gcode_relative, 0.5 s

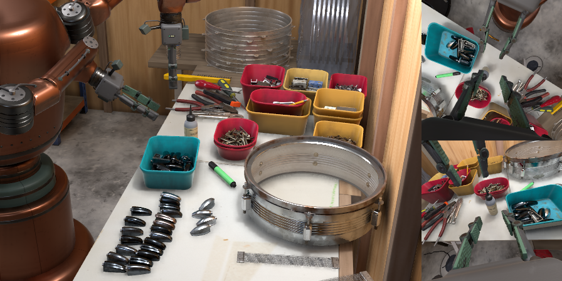R 345 377 129, 46 69 -56, 83 -56 0, 57. L 368 443 227, 0 0 -100, -87 49 0, 48. Camera 1869 -443 941, -73 50 -47, 56 83 0

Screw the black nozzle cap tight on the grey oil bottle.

G4 P0
